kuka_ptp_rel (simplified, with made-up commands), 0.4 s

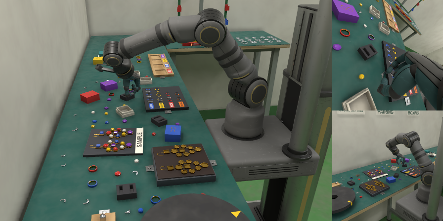R joints -20 30 -37 89 -16 81 117, 442 -150 48, 1 0 -100, -61 -79 -1, 8, tips 15 24 91, 15 53 92, 5 37 56. Torso joints 395. Base. Camera 447 901 504, -11 -89 -45, -99 12 0

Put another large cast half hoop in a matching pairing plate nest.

PTP_REL {A1 13.62, A2 8.93, A3 -3.92, A4 -10.03, A5 10.92, A6 9.90, A7 7.85}
GRIP(4.3)
